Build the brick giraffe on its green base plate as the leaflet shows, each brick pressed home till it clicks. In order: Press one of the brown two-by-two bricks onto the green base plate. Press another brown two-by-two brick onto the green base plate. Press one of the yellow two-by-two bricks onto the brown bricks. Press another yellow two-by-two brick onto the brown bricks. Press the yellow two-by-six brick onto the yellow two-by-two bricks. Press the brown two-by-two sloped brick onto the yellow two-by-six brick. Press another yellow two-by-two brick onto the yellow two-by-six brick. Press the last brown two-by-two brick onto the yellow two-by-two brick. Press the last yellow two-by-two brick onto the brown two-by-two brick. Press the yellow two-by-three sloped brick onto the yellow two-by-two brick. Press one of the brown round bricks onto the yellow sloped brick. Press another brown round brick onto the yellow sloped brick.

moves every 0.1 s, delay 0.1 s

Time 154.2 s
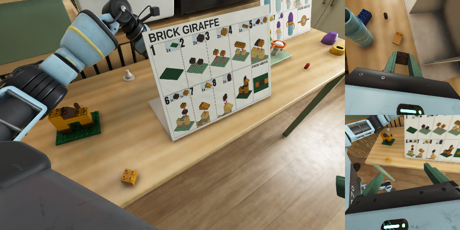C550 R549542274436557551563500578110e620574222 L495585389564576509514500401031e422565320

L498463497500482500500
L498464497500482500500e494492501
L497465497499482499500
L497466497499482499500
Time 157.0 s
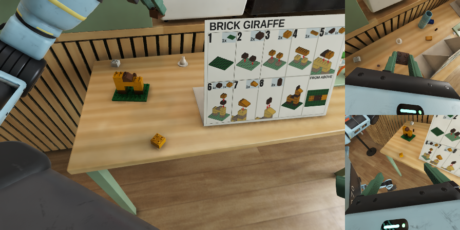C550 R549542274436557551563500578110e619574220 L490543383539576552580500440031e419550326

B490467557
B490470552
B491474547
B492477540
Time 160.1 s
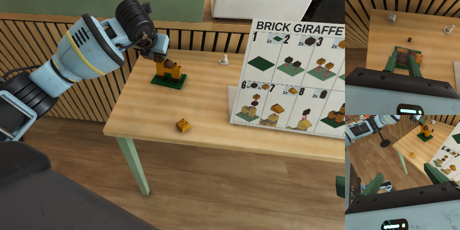C550 R549542274436557551563500578110e620574221 L489582390518576562595503468031e416567318

L503502509502500503500
L502503506502500503500
L501505503
L500506502500500501500
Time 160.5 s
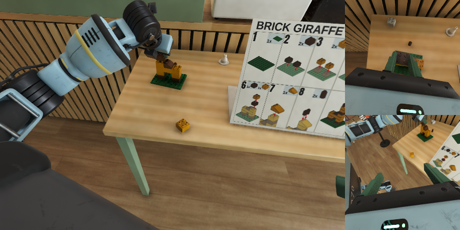C550 R549542274436557551563500578110e620574221 L490584393515575564595508469031e419567319

L500505501494500500500
L501503501489500498500
L501502502491500494500
L500502502496499489500
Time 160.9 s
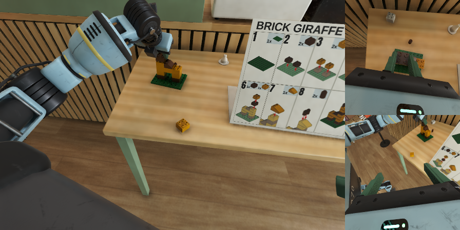C550 R549542274436557551563500578110e620574222 L490585394516581557595503468031e422566320

L497502501503499489500
L497501500509500493500
L497501499511500500500
L499501498509500506500
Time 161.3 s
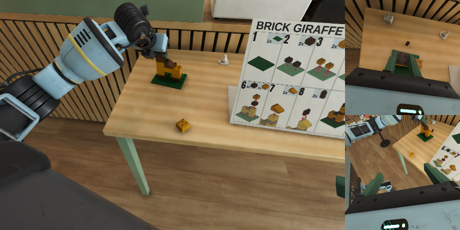C550 R549542274436557551563500578110e620574222 L490585394526574562595493468031e417569318

L501502498503500509500
L502503499496500509500
L501504500494500503500
L501506501495500497500
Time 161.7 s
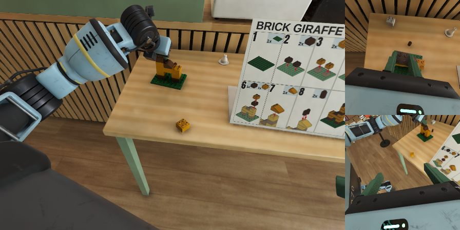C550 R549542274436557551563500578110e620574222 L490585394518575563595504468031e418568318

L500508501496500497500
L500511501496500500500
L500512501498500500500
L500512500500500499500
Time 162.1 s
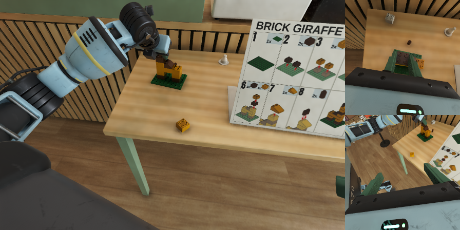C550 R549542274436557552563500578110e620574222 L490586394520577561595500468031e419568319

L500513501
L500513501498500501500
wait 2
L500508500499500501500
L500503500500500500518
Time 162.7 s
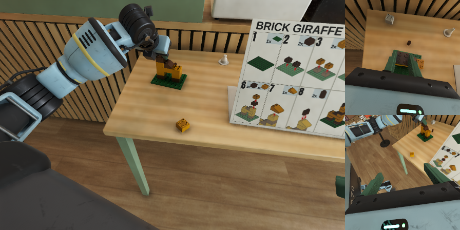C550 R549542274436557552563500578110e620574222 L490586394521576562595500468031e418569319

L500502500
hold
hold
L500497499
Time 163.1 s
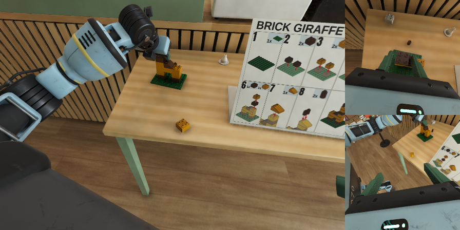C550 R549542274436557551563500578110e620574221 L490586394521576562595500468049e418569318

L499487494
L498477485500502500500
L501477469499507500500
L505485456498511501524
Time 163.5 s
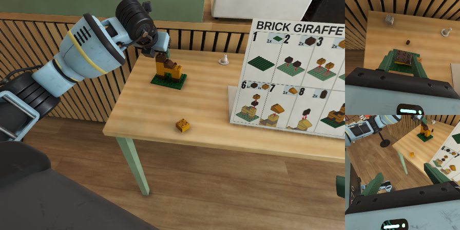C550 R549542274436557551563500578110e620574221 L489581390522576561594500467049e416567318

L509497449498513501500
L512506446498515501500
L513511446498515502500
L513511446498515502500
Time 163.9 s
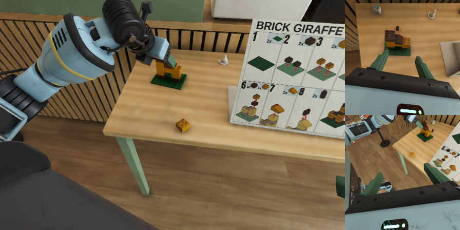C550 R549542274436557551563500578110e620574221 L493578369532578554586500450073e409568316

L513511445498515501500
L513511445498514501500
L513512446498512502500
L514515449498510501500e504508498
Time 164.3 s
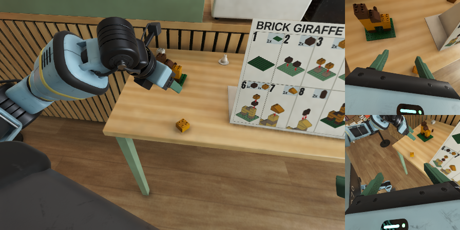C550 R549542274436557551563500578110e620574222 L498582345541579545573500432073e406572313

L516525459498508501500
L516531471499506501500
L511522485499504500500
L504507495
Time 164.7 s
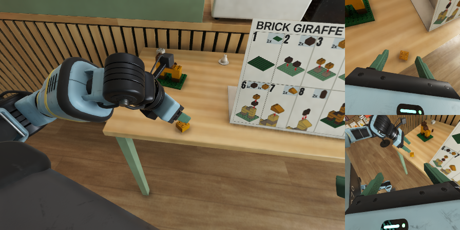C550 R549542274436557551563500578110e620574222 L505592327545581538565500424073e409577312

hold
L500500500
hold
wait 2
L503512504500500501476
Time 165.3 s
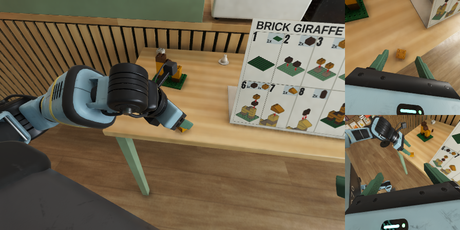C550 R549542274436557551563500578110e620574222 L506594326546581537563500423073e409578311

L506523508
L506522507
L504516504
L503511502
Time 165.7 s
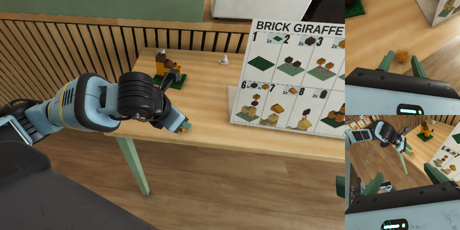C550 R549542274436557551563500578110e620574221 L508601328545581537563500423049e410581310

L502509502
L502508502
L502508501
L501505501
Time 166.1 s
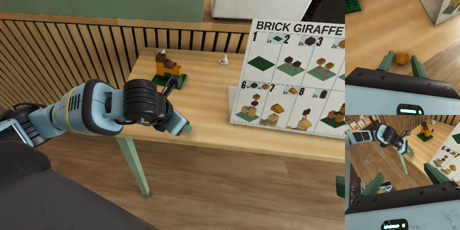C550 R549542274436557551563500578110e620574222 L509606329545581537563500423049e410583309

hold
hold
hold
hold
L500500500501500500460
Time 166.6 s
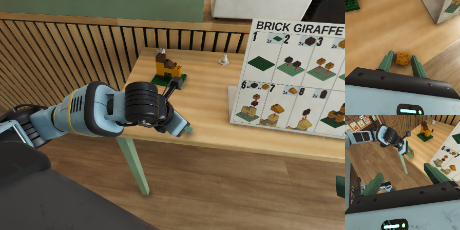C550 R549542274436557551563500578110e620574222 L509607330545581537563500423049e410584308

L500500500501500500460
L500500500500500500460
hold
L499493500
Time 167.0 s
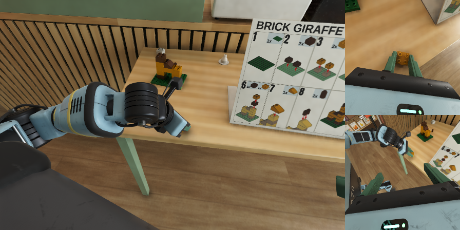C550 R549542274436557551563500578110e620574222 L509607330545581538563501423031e410584308

L497480499
L493470507500496500500
L488466520500491500500
L485467533500488500500e499480511
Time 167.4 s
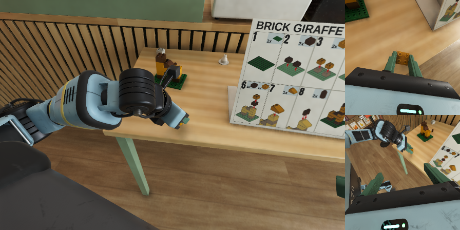C550 R549542274436557551563500578110e620574222 L507597332544581540567501425031e411581310

L484472541500486500500
L483476544500486500500
L482477545500485500500
L482477546500485500500
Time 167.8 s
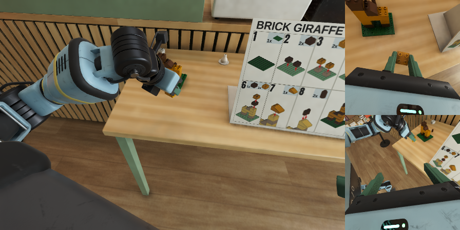C550 R549542274436557551563500578110e620574222 L499585350534581547581500441031e411573314

L483478545500486500500
L483479545501488500500
L483479545501489500500
L485485543500490500500
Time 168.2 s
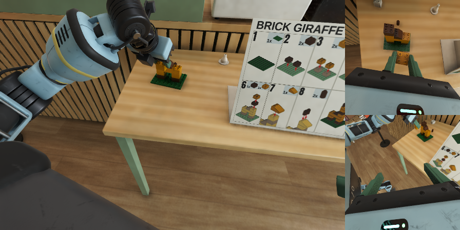C550 R549542274436557551563500578110e620574222 L492576370524581553591500458031e413567318

L487496540500492500500
L492506532501495500500
L497513518
L500512507
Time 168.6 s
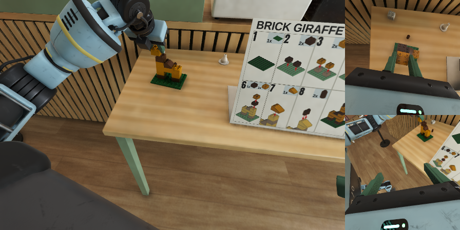C550 R549542274436557551563500578110e620574222 L487575386519581555595500468031e417563320

L500506502
hold
hold
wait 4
L503501510501500502500
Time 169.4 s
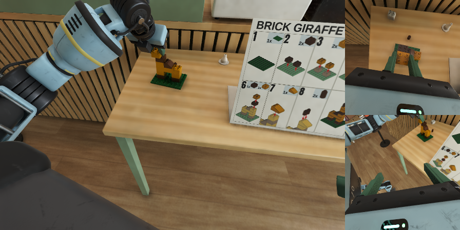C550 R549542274436557551563500578110e620574222 L487577387519581556595500468031e417564319

L507503518502499504500
L507503517503499505500
L505503511504500505500
L502505505
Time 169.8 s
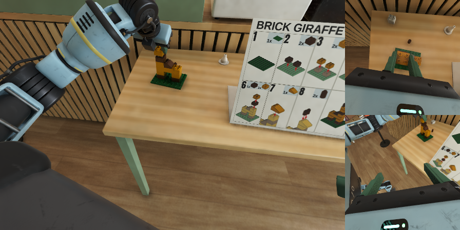C550 R549542274436557551563500578110e620574222 L489578392514580558595506468031e422563321

L500507502500500501500
L500505502494499500500
L501502501489499498500
L501501501491500494500
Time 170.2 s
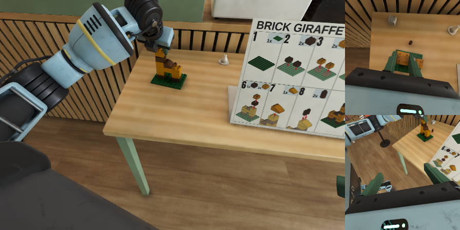C550 R549542274436557551563500578110e620574222 L490581394512582557595508469031e424563321

L499501502496500490500
L497501501502500489500
L497501500508500492500
L498501498511500499500
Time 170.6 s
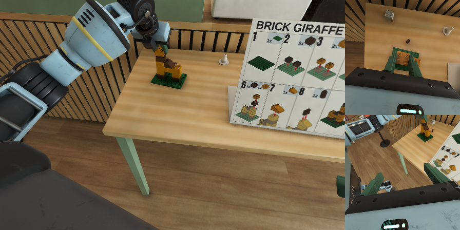C550 R549542274436557551563500578110e620574222 L490581394523583551595494469031e422564321

L500501497510500506500
L501502498503499509500
L502502499497499509500
L502504501494500503500
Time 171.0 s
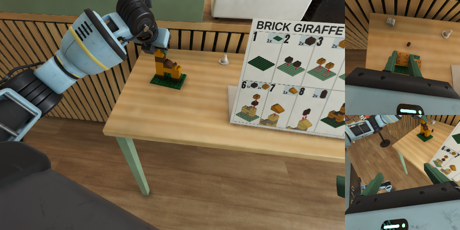C550 R549542274436557551563500578110e620574222 L489581394519577561595502469031e420566320

L501505501494500497500
L500508501496500497500
L500511501497500500500
L500511501499500500500
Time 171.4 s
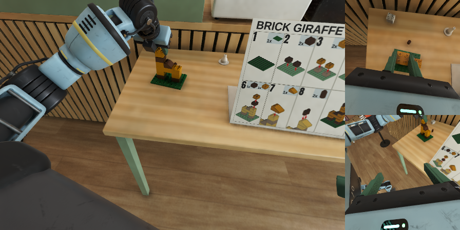C550 R549542274436557551563500578110e620574222 L490581394518581555595500469031e422565321

L500511501500500499500
hold
L500511501498500501500
hold
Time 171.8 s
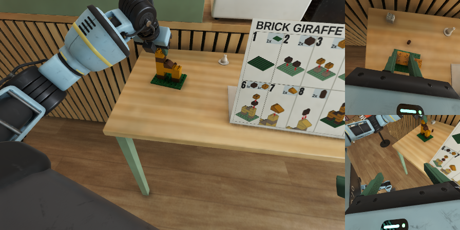C550 R549542274436557552563500578110e620574222 L490581394519581556595500469031e421565321

hold
L500507501499500500500
L500503501500500500517
L500502501
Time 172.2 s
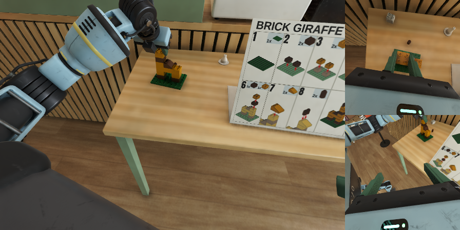C550 R549542274436557551563500578110e620574222 L490581394519581556595500469031e422565321

hold
hold
L500497498
L498487493
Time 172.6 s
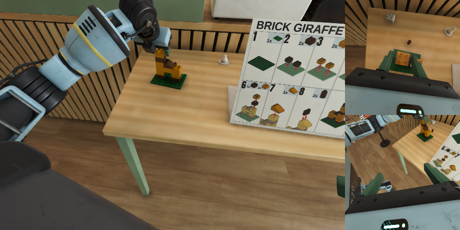C550 R549541274436557551563500578110e620574222 L490582394518581556595500469048e421565320

L496476486501502500500
L495475471502507499500
L495482457502511499524
L495493450503514499500
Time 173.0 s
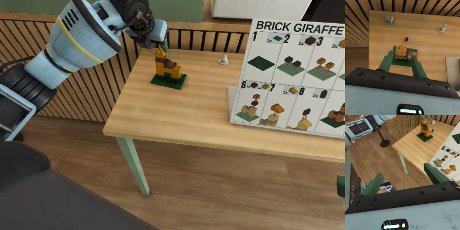C550 R549542274436557551563500578110e620574222 L488573384523579556593500462048e417563320

L495502447503515498500
L495507445502514498500
L496507445502513498500
L496505444502512499500
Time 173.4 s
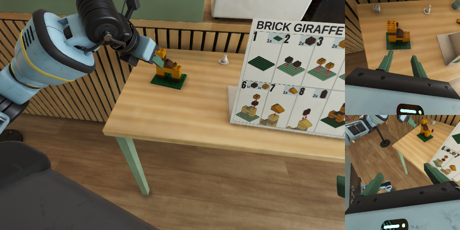C550 R549542274436557551563500578110e620574222 L486573361537576554583500444056e401566313

L495503448501511499500e472495484
L497501468
L499501489500502499500
hold
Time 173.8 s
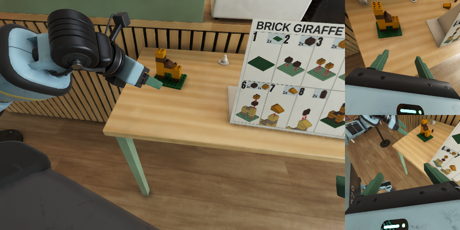C550 R549542274436557551563500578110e621574222 L484574344544574551575500434072e391566307

hold
hold
hold
B503500499
B511498497
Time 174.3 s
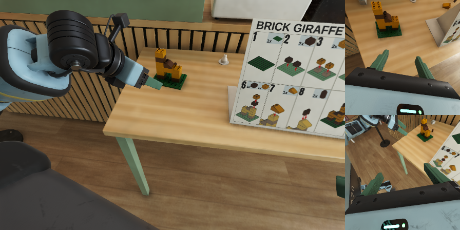C550 R549542274436557551563500578110e620574222 L484574344544574550575500434072e390566306

B522496495
B534494493
L502502502 B544492490
B552491488
